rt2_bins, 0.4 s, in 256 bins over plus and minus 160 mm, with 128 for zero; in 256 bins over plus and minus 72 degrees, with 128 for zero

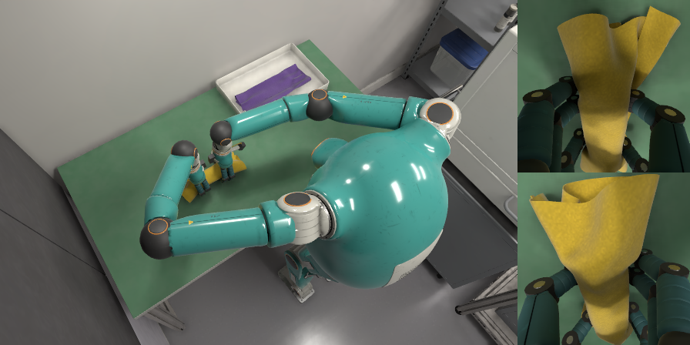R 383 256 17, 1 8 -100, -100 6 -1, 27, tips 0 -21 146, 12 25 146, -12 21 147. L 382 340 18, -1 -9 -100, 100 -5 -1, 24, tips 0 23 145, 12 -21 146, -12 -16 147. Base. Camera -165 515 1201, 36 -27 -89, -57 -82 2

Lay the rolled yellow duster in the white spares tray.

0 128 128 141 128 128 128 205 128 128 128 128 128 128 128 128 128 128 128 141 128 128 128 208 128 128 128 128 128 128 128 128 128 128 128 128
